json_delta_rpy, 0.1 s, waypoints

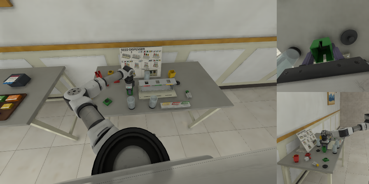R 775 -13 55, 0 0 -100, 99 -15 0, 52. Base. Head -8 52. Camera 244 -11 710, 61 -9 -79, -15 -99 0

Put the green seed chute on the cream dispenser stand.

{"arm": {"position": {"x": -0.2, "y": -4.1, "z": 71.1}, "rotation": {"roll": 0.0, "pitch": -0.1, "yaw": 9.0}, "grip": 0.39}}
